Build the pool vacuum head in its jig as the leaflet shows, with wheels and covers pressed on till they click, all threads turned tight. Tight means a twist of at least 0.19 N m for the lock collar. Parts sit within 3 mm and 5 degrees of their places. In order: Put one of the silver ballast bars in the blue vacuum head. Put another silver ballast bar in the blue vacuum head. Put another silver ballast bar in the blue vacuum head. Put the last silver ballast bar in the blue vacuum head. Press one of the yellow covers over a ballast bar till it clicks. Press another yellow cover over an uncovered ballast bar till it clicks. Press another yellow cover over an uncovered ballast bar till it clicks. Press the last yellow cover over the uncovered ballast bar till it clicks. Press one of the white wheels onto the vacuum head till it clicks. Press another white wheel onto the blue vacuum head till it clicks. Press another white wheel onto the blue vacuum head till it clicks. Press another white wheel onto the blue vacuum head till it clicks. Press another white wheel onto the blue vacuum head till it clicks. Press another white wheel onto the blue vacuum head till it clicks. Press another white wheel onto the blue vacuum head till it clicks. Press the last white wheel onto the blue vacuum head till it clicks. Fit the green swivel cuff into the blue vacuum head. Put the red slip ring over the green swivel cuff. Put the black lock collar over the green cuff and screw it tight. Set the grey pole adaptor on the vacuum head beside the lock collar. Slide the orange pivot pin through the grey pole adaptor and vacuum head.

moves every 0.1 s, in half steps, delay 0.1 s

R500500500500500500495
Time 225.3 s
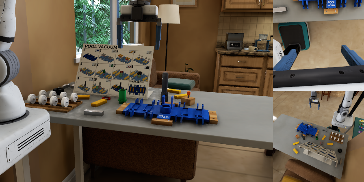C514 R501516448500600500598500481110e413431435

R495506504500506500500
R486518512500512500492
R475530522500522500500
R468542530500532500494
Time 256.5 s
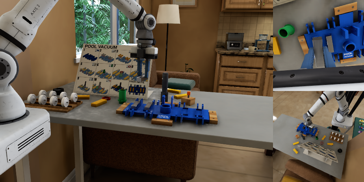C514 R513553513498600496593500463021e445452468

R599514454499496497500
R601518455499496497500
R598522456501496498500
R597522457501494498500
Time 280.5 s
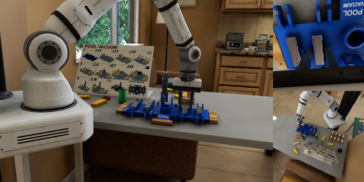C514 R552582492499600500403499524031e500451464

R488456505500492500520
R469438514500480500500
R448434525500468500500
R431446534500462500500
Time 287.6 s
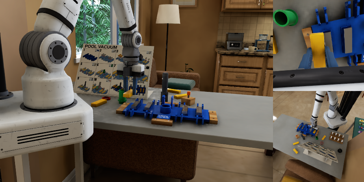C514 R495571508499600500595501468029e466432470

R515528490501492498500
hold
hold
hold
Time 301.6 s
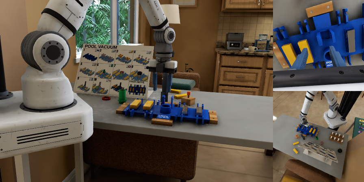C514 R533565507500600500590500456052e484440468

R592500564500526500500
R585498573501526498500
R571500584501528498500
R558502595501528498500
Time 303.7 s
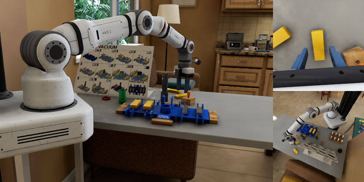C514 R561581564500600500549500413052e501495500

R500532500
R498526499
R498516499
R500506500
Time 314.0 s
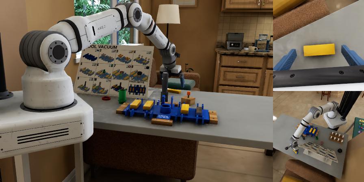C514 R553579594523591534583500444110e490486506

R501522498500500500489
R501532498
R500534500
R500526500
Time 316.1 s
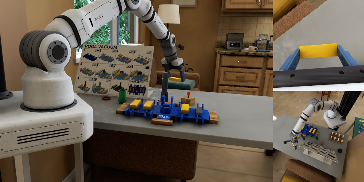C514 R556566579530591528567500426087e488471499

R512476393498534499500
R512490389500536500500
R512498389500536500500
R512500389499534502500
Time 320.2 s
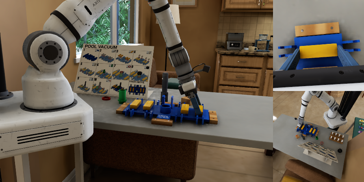C514 R566581489540591490476500403087e497450467

R497496501
hold
hold
R498498499
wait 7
R500500500500500500510
hold
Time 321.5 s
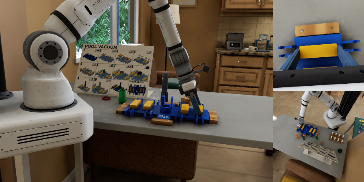C514 R566581489540591490476500403087e497450467

hold
hold
hold
hold
R492476502501498503500
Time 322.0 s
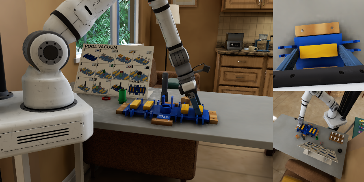C514 R566581489540591490476500403097e497450467

R481454505501494503460
R453438512501484503460
R428440520500474507460
R410446526501468510500
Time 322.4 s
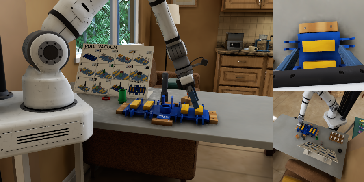C514 R559571490539592493484500401091e488440464

R402456528501464510460
R398470528500464512460
R392486529498464511467
R389498530498464511500
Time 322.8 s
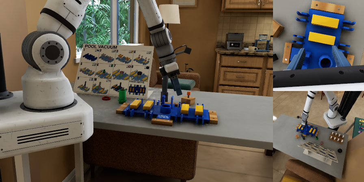C514 R538563496532595503509500400055e474431461

R389502530498464511500
R389504530498466511500
R388506529497466510500
R388506529497464510500
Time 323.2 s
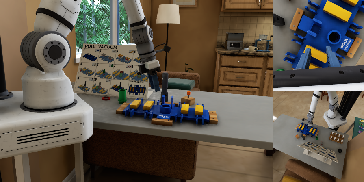C514 R515563502525597509534500406036e464427461

R389506527497464510500
R389506527496464511500
R389506527494466510500
R389506527495466509500
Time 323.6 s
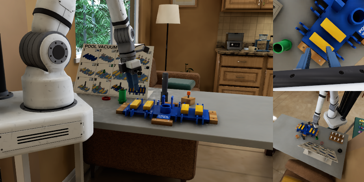C514 R492564508516598511557500418036e455425463

R389506527495464509500
R389506527493464508500
R389504527493464508500
R387504526493464508500
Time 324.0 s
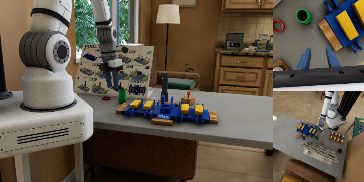C514 R469565514509599509576499435036e446425466

R390504526493464508500
R390506526491466507500
R390506526491466507500
R392506525490466506500
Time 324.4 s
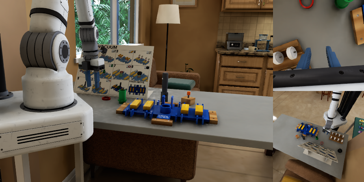C514 R445565519503600505590499457036e437426471

R401508523491468504500
R433516516494478503500
R465520507498488503500
R489514503
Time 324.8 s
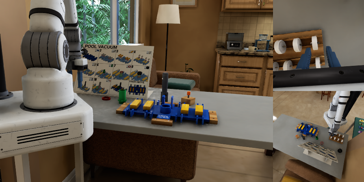C514 R429567523501600500597499474036e431428475

hold
hold
hold
R499510502
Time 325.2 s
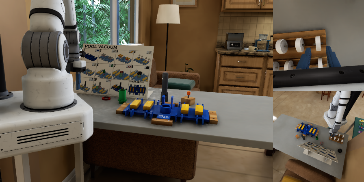C514 R427569523500600500597500476036e430429477

R499522502500500500489
R499530502
R501532503
R500524500
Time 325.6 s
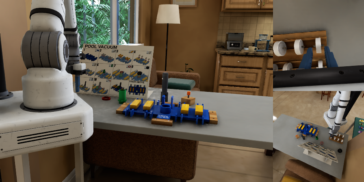C514 R427574523500600500597500476025e430432482

R500514500
R501506498
hold
R500500500
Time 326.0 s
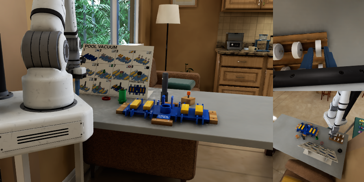C514 R427577523500600500597500476025e430434484

R500500500500500500475
hold
hold
hold
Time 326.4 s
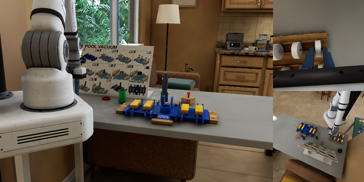C514 R428577523500600500597500476014e430434484

hold
hold
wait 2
R503488499
R513474501
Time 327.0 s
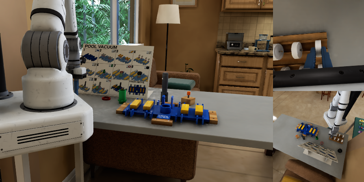C514 R428577523500600500597500476013e430434484

R546460501
R580454503
R600456503
R606460505
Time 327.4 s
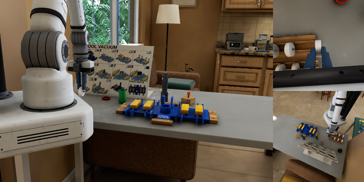C514 R439568524499600500597501476013e435430477

R608464506
R609466504
R609468504
R611470505
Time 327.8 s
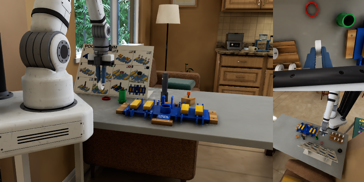C514 R465560525499600500597501476013e448427471

R613480506
R613492506
R609514504
R605534504
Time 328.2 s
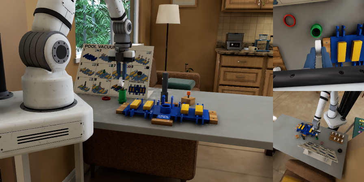C514 R488558526499600500597501476013e458430472

R592552505
R574560504
R543550502499500497500
R516534500
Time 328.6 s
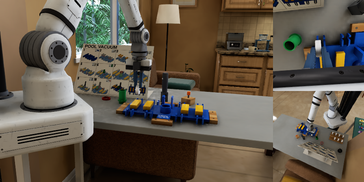C514 R504569527499600500597500476013e470438479

R500516500
hold
R500500500
hold
R500500500
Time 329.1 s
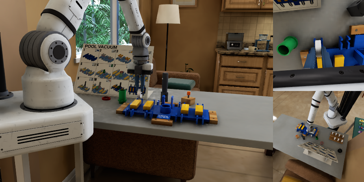C514 R504571527500600500597500476013e470439480

R499506502
R499514502
R500520500
R500522500
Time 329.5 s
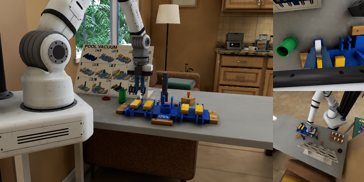C514 R504573527500600500597500476013e471440481

R500524500
R500524500
R500524500
R500524500
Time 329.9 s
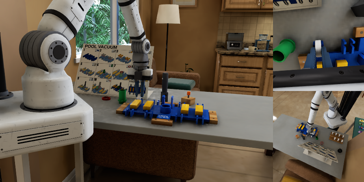C514 R504578527500600500597500476013e473443483

R500520500
R500516500
hold
hold
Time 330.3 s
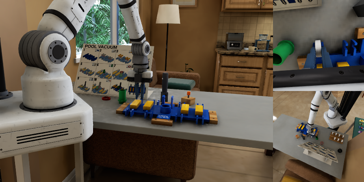C514 R504580527500600500597500476013e474444485

R500506500
R500498500
R500496500
hold
R500494500
hold
R500500500
hold
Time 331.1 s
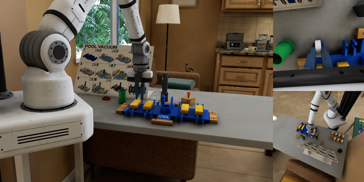C514 R504580527500600500597500476013e474444485

hold
hold
R500500500500500500510
hold
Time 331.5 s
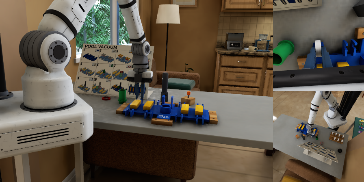C514 R504580527500600500597500476013e474444485

hold
hold
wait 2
R494476499
R487454499500500500513
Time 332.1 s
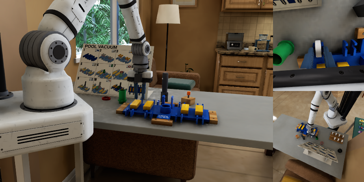C514 R504580527500600500597500476023e473443484

R462438498
R434440498
R409454500
R398474500
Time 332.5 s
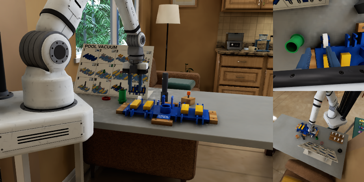C514 R494568527501600500597499476036e462434478

R393488500
R393496500
R392498502
R392500502
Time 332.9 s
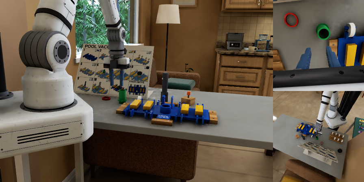C514 R471565527501600500597499476036e450430476

R392500502
R392500499501500503500
R392500499
R392502499
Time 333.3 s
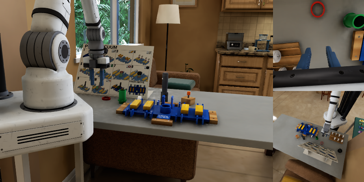C514 R448565527501600500597499476036e439429475

R392502502
R392502502
R395506501
R402510500
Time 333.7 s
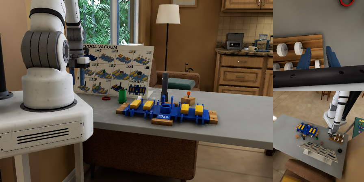C514 R426565526501600500597499476036e428429476

R433516503
R468520502
R492516502
R497506501
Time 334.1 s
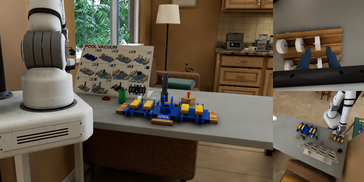C514 R414569526500600500597500476036e423431479

hold
hold
R502510501
R502520501500500500489
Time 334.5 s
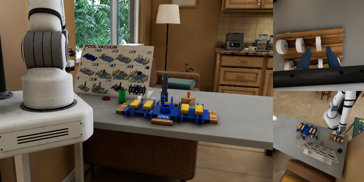C514 R414569527500600500597500476036e423431479

R502528501
R500530500
R500524500
R500516500
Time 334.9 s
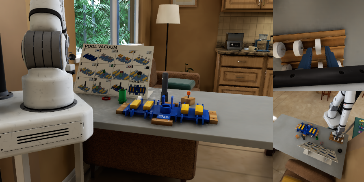C514 R414575527500600500597500476026e423434483

hold
hold
hold
R500500500500500500475
hold
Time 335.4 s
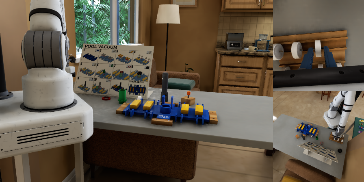C514 R414577527500600500597500476025e422435485

hold
hold
hold
hold
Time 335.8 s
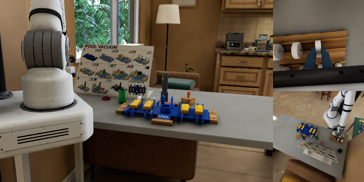C514 R414577527500600500597500476013e422435485

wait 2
R501486498
R510474499
R540464498
R574460497
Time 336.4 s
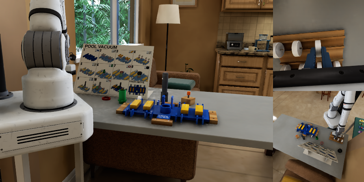C514 R417572527500600500597500476013e425432481

R597464497
R605470495
R606474493
R608476494
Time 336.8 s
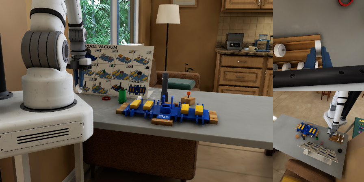C514 R436566526499600500597501476013e434429476

R608476494
R607476496
R607476496
R607476496
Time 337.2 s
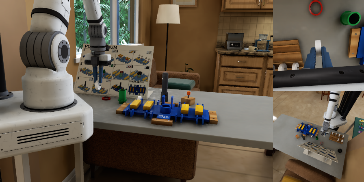C514 R459561525499600500597501476013e444427472

R609478497
R610484495
R610496495
R610508495
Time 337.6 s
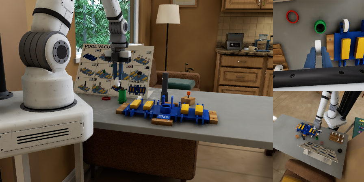C514 R484557524499600500597501476013e456428469

R609518497
R609522497
R607526496
R605528495
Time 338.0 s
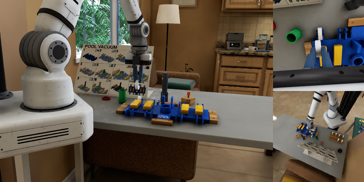C514 R504560523499600500597501476013e465432472

R595536496
R578542497
R547538500
R516528500
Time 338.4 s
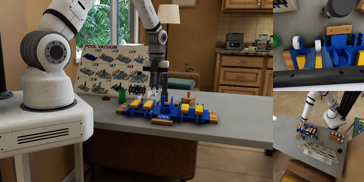C514 R523569522499600500597501476013e480442477

R501514498
hold
R500500500
hold
hold
